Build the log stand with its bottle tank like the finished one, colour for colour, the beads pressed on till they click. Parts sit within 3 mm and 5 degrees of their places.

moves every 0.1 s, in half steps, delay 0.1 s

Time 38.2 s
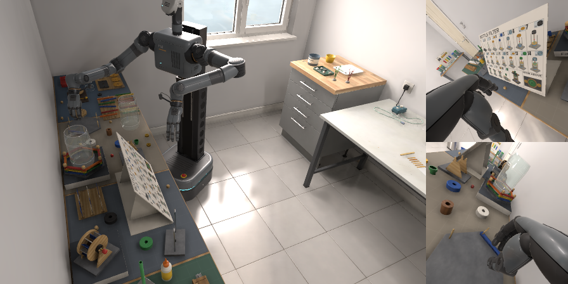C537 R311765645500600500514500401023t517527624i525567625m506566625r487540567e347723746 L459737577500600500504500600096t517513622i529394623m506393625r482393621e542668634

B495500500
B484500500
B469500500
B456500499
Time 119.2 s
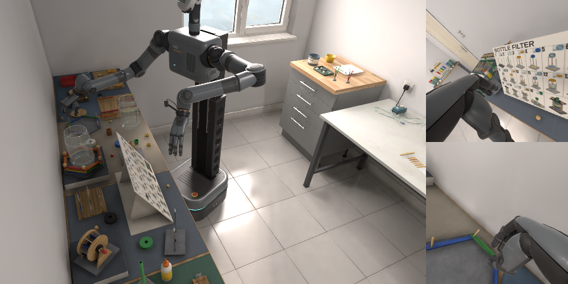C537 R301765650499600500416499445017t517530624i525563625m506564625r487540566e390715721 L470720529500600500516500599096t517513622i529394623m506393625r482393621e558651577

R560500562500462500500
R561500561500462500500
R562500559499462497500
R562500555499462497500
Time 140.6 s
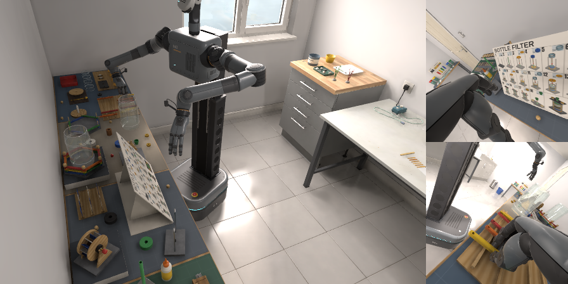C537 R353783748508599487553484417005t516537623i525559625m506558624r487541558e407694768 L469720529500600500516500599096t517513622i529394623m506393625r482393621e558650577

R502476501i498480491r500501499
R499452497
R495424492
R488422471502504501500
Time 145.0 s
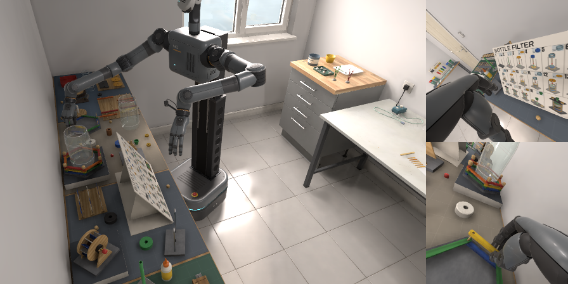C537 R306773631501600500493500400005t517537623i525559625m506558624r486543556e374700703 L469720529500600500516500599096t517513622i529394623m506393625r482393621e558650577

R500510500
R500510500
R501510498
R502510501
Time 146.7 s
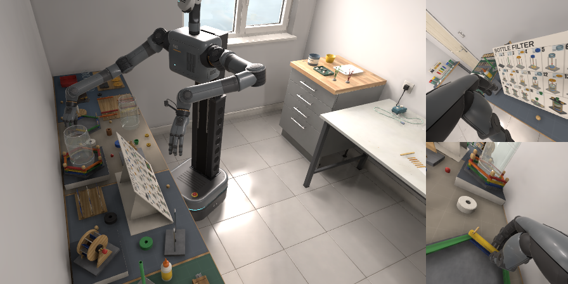C537 R306779631501600500493500400006t517536624i525559625m506558624r486543556e375700698 L470720529500600500516500599096t517513622i529394623m506393625r482393621e558650577

Rt500499500i500502500m500502500
Rt500498500i500503500m500503500
Rt500493500i501506500m500506500r500498504
Rt500495500i500504500m500504500r500497506
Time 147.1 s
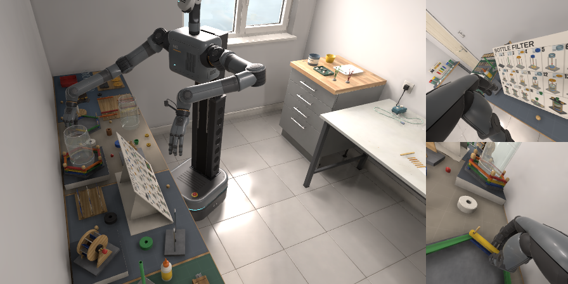C537 R306779631501600500493500400011t517534624i525562625m506561624r486543556e375700698 L470720529500600500516500599096t517513622i529394623m506393625r482393621e558650577

Rr500498507
Rr500499506
Rr500500504
hold
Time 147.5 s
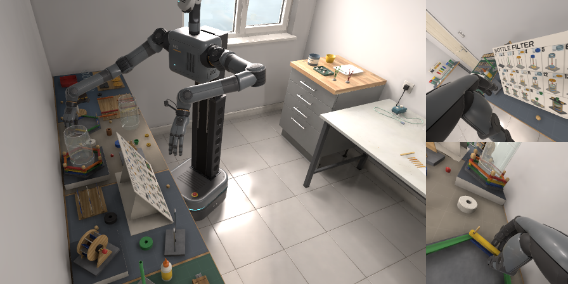C537 R306779631501600500493500400020t517529624i525566625m506565624r487540564e375700698 L469720529500600500516500599096t517513622i529394623m506393625r482393621e558650577

R500490500r500500501
R500476500r500500501
R504456505499498502500
R515436517497496501500
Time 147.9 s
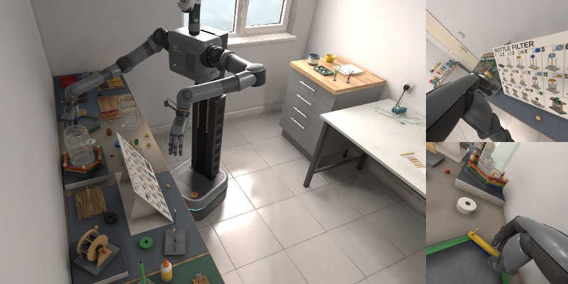C537 R306777631501600500493500400020t517529624i525566625m506565624r487540566e374700700 L469720529500600500516500599096t517513622i529394623m506393625r482393621e558650577

R535440534498490499500e501500594
R557464556497482498500e509500604
R571488567495478497500
R573498571494476498500
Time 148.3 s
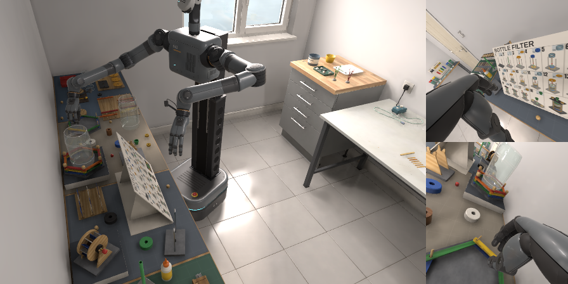C537 R313766638501600499501499400020t517529624i525566625m506565624r487540567e375701719 L470720529500600500516500599096t517513622i529394623m506393625r482393621e558651577

R574502569495476497500
R576502570495476497500
R575502572495478497500
R573502571495478497500
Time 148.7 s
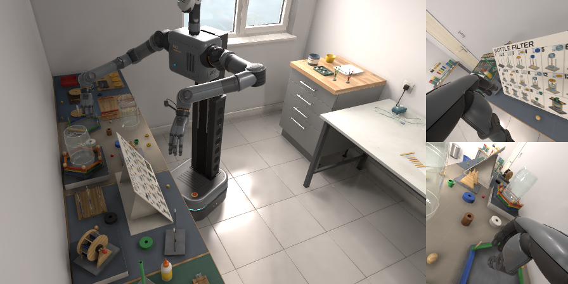C537 R329766653502600495518495402020t517529624i525566625m506565624r487540567e382700739 L469720529500600500516500599096t517513622i529394623m506393625r482393621e558650577

R575500572497476498500
R575502572497476498500
R573502571495476497500
R573502571495476497500
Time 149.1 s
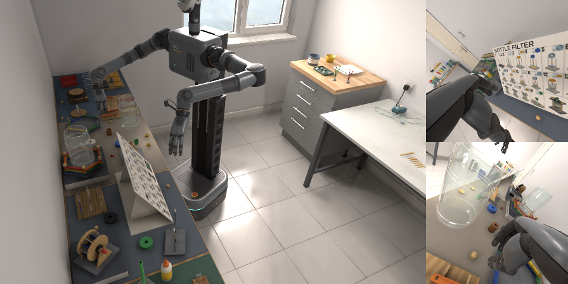C537 R346766668504600492534491406020t517529624i525566625m506565624r487540567e392697754 L469720529500600500516500599096t517513622i529394623m506393625r482393621e558650577

R573502571495476497500e545474553
R575502572495478497500e546472551
R570506569497478498500
R564514563497480498500
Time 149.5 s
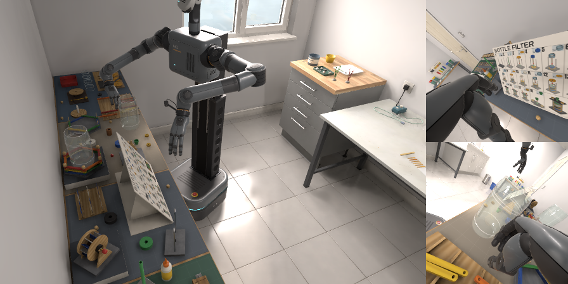C537 R362765683507599489549487414020t517529624i525566625m506565624r487540567e402692766 L469720529500600500516500599096t517513622i529394623m506393625r482393621e558650577

R550526549497484498500
R531542530499490497500
R515548514501494498500
R504542505
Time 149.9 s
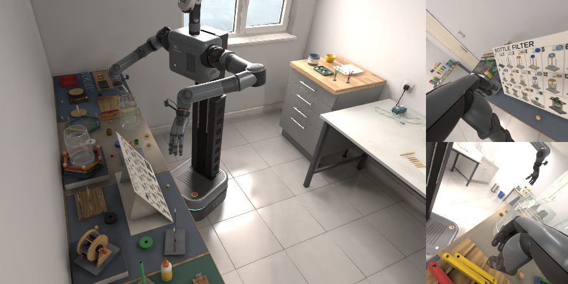C537 R373771694509599488559484421020t517529624i525566625m506565624r487540567e409691771 L470720530500600500516500599096t517513622i529394623m506393625r482393621e558651577

R502528501
hold
hold
hold
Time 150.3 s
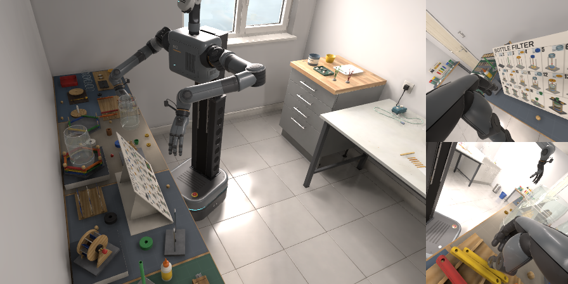C537 R374777694510599488560484421020t517529624i525566625m506565624r487540567e409694770 L469720529500600500516500599096t517513622i529394623m506393625r482393621e558651577

hold
R497502501
R497504501
R500506500
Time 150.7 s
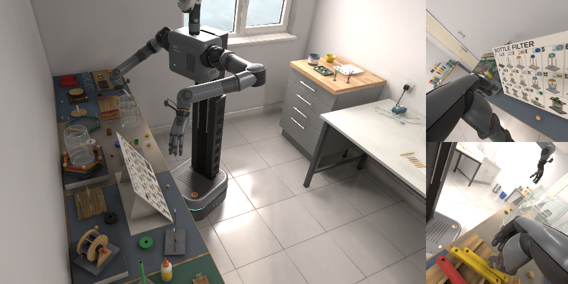C537 R374777695510599488560485421020t517529624i525566625m506565624r487540567e409694770 L469720529500600500516500599096t517513622i529394623m506393625r482393621e558651577

R500508500
R498508499
R500500500
hold
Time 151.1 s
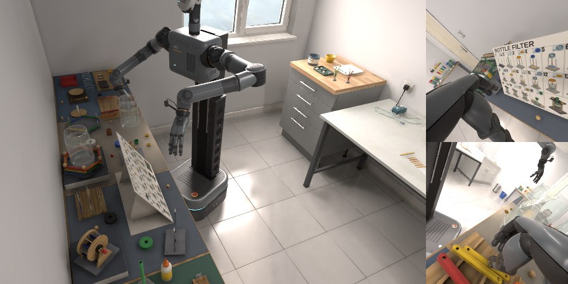C537 R373778695510599488560485421020t517529624i525566625m506565624r487540567e409694769 L470720529500600500516500599096t517513622i529394623m506393625r482393621e558650577

hold
hold
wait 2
R504500493
R508500488
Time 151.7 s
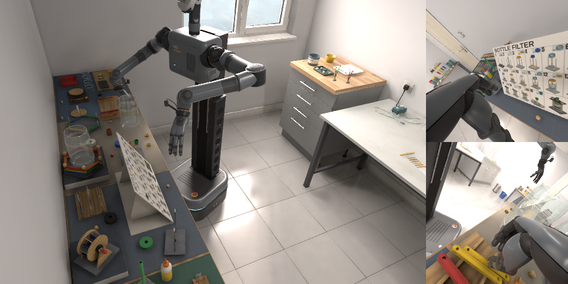C537 R373778695510599488560485421020t517529624i525566625m506565624r487540567e409694769 L470720529500600500516500599096t517513622i529394623m506393625r482393621e558651577

R511500486t500499500
R511500486
R511498486
R509496487
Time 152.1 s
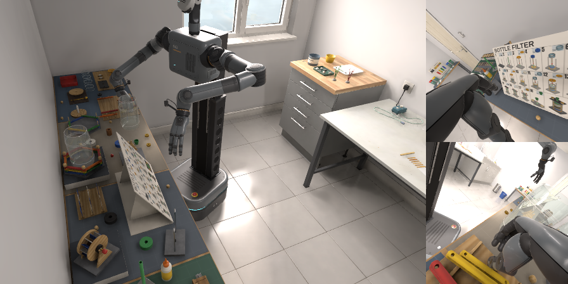C537 R376778692510599488560485421021t517528624i525566625m506565624r487540567e409695769 L469720529500600500516500599096t517513622i529394623m506393625r482393621e558651577

R501492498
R493488510
R489490517t500501500
R486494517
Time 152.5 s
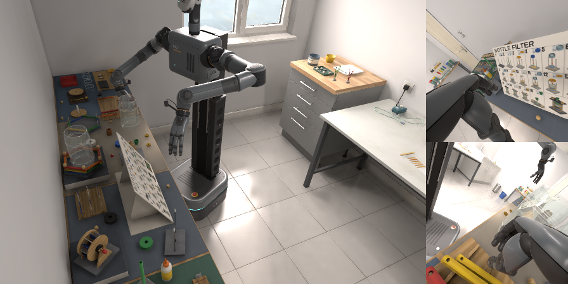C537 R376777691510599488560485421021t517528624i525566625m506565624r487540567e409694769 L469720529500600500516500599096t517513622i529394623m506393625r482393621e558651577

R491498511
R497500505
hold
hold
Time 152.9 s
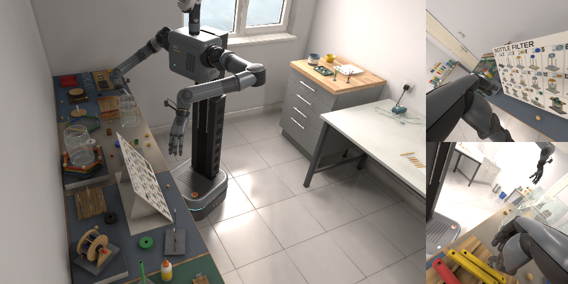C537 R374776694510599488560485421020t517529624i525566625m506565624r487540567e409694770 L469720529500600500516500599096t517513622i529394623m506393625r482393621e558651577

hold
R502502504
R502504508497500501500
R501504510
R503504509
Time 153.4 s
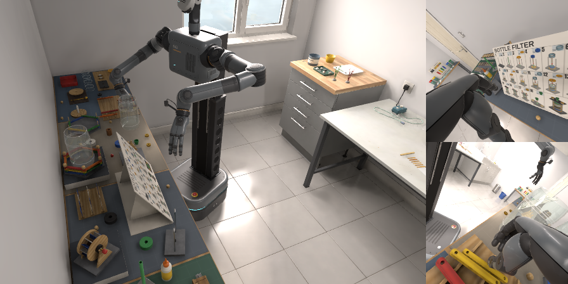C537 R374776695509599487560484421020t517529624i525566625m506565624r487540567e410694770 L469720529500600500516500599096t517513622i529394623m506393625r482393621e558651577

R503506507
R501508506
R501508503
R502510501
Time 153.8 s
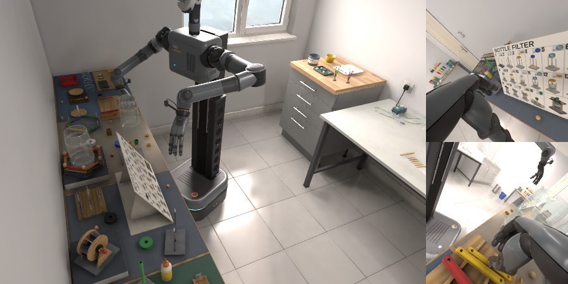C537 R375778696509599487560484422020t517529624i525566625m506565624r487540567e411694770 L470720529500600500516500599096t517513622i529394623m506393625r482393621e558651577

R500510500
R500500500t500499500
hold
hold
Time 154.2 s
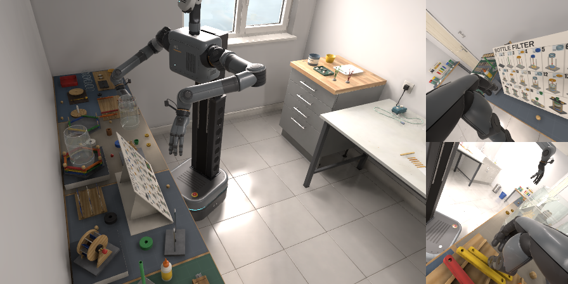C537 R375778696509599487560484422020t517529624i525566625m506565624r487540567e411694770 L470720529500600500516500599096t517513622i529394623m506393625r482393621e558651577

hold
hold
Rt499499500
R501500498
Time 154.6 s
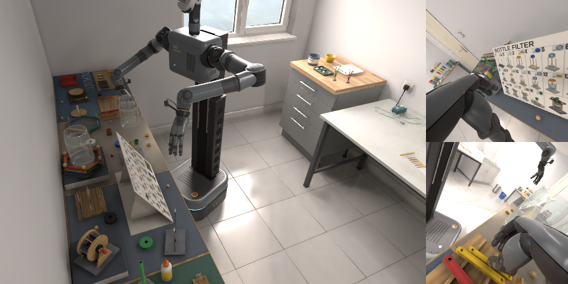C537 R375778696509599487560484422020t517529624i525566625m506565624r487540567e411694770 L470720529500600500516500599096t517513622i529394623m506393625r482393621e558651577

R502500497
R504502493
R507502493
R507502493
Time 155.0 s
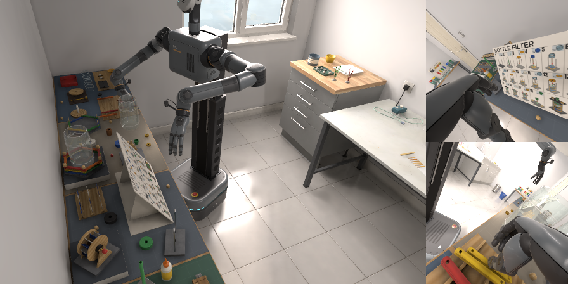C537 R375778695509599487560484422020t516529623i525566625m506565624r487540567e411694770 L470720529500600500516500599096t517513622i529394623m506393625r482393621e558651577

R505500492
R505500492
R505500492
R505500492t501500500
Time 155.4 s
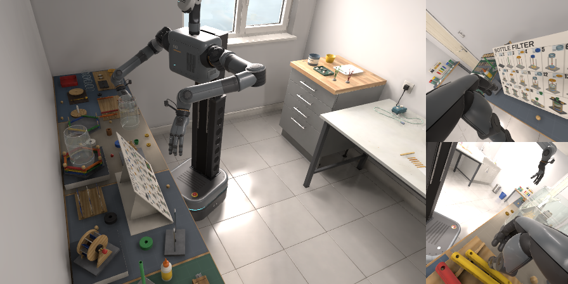C537 R377778694509599487560484422020t516528623i525566625m506565624r487540567e411694770 L469720529500600500516500599096t517513622i529394623m506393625r482393621e558651577

R507500493
R506500494
hold
R501500498
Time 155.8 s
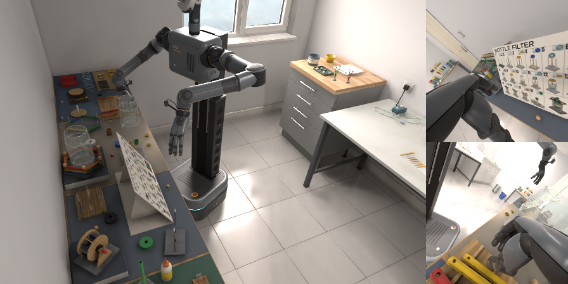C537 R378778692509599487560484422020t517528623i525566625m506565624r487540567e412695770 L470720529500600500516500599096t517513622i529394623m506393625r482393621e558651577

hold
hold
R499492502502500501500
R495486504503500502500
R491492511508502505500
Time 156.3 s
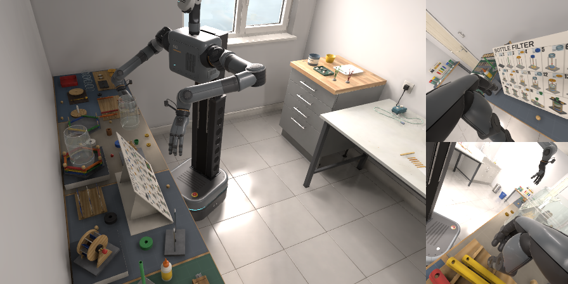C537 R378777692509599488560485421020t517528623i525566625m506565624r487540567e412694770 L469720529500600500516500599096t517513622i529394623m506393625r482393621e558651577

R487500516512502508500
R487504513510500507500
R489502510508500505500
hold
